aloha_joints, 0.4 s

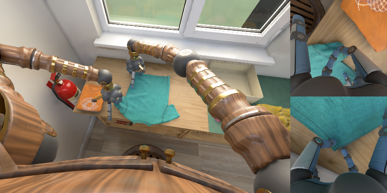R joints -14 72 -104 37 90 -67 -36, 742 186 859, 0 0 -100, 1 100 0, 30, tips 0 -24 179, 146 0 158, 0 25 179, -146 0 157. L joints 58 87 -132 125 59 -59 -13, 459 278 886, 0 0 -100, 1 100 0, 0, tips 0 10 180, 129 0 171, 0 -8 179, -116 0 177. Torso joints 479. Base. Camera 102 14 1704, 46 7 -88, 15 -99 0
[1.012, 1.514, -2.311, 2.183, 1.033, -1.024, -0.231, 0.00, 0.000, 0.010, 0.180, 0.129, 0.000, 0.171, 0.000, -0.008, 0.179, -0.116, 0.000, 0.177, -0.249, 1.253, -1.819, 0.647, 1.567, -1.166, -0.625, 0.15, 0.000, -0.024, 0.179, 0.146, 0.000, 0.158, 0.000, 0.025, 0.179, -0.146, 0.000, 0.157, 0.479, 0.000, 0.000, 0.000]

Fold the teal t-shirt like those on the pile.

[1.012, 1.514, -2.311, 2.183, 1.034, -1.024, -0.231, 0.00, 0.000, -0.020, 0.159, 0.130, 0.000, 0.171, 0.000, 0.030, 0.149, -0.116, 0.000, 0.177, -0.237, 1.251, -1.821, 0.662, 1.562, -1.163, -0.620, 0.07, 0.000, -0.016, 0.179, 0.145, 0.000, 0.158, 0.000, 0.016, 0.179, -0.147, 0.000, 0.157, 0.479, 0.000, 0.000, 0.000]
